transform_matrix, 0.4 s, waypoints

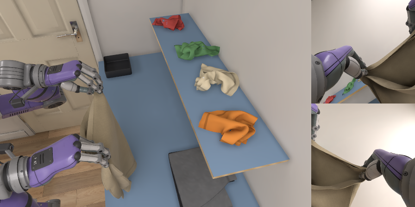R 538 -74 1284, 70 10 -71, 70 10 71, 0, tips 15 37 125, 22 50 126, 5 52 127, -12 47 122. L 537 134 1285, 70 -9 -70, -70 10 -71, 0, tips 16 -36 124, 21 -48 125, 5 -48 126, -13 -47 121. Base. Camera 622 -305 1700, 12 64 -76, 98 -22 -3
right matrix: -0.143 0.700 0.700 0.538 0.990 0.100 0.102 -0.074 0.002 0.708 -0.707 1.284; gripper: 0.000; thumb: 0.015 0.037 0.125; index: 0.022 0.050 0.126; middle: 0.005 0.052 0.127; ring: -0.012 0.047 0.122
left matrix: -0.134 -0.698 0.703 0.537 -0.991 0.097 -0.093 0.134 -0.003 -0.709 -0.705 1.285; gripper: 0.000; thumb: 0.016 -0.036 0.124; index: 0.021 -0.048 0.125; middle: 0.005 -0.048 0.126; ring: -0.013 -0.047 0.121
base: 0.000 0.000 0.000

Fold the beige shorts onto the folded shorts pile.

right matrix: -0.139 0.709 0.691 0.538 0.990 0.098 0.099 -0.073 0.002 0.698 -0.716 1.285; thumb: 0.021 0.080 0.101; index: 0.018 0.025 0.113; middle: 0.005 0.036 0.118
left matrix: -0.130 -0.709 0.693 0.537 -0.992 0.096 -0.087 0.135 -0.005 -0.699 -0.715 1.285; thumb: 0.020 -0.075 0.102; index: 0.018 -0.025 0.112; middle: 0.005 -0.035 0.118
base: -0.016 -0.039 0.002
